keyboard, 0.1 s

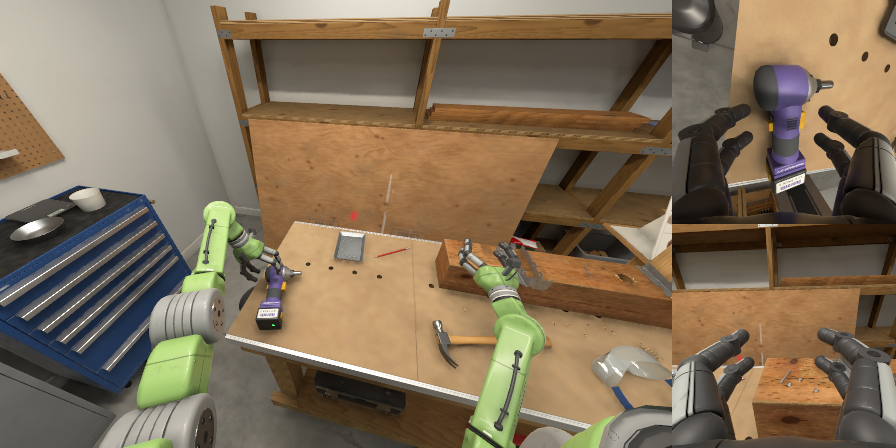R 431 474 481, 17 -3 98, 98 0 -17, 76, tips 19 -46 147, 18 45 146, -18 45 146, -18 -45 146. L -237 621 517, 36 93 0, 93 -36 2, 75, tips 18 46 147, 18 -45 147, -18 -46 147, -18 46 147. Base. Camera 708, 0 62 78, 100 0 0

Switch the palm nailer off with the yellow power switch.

L> r1 s1 x1
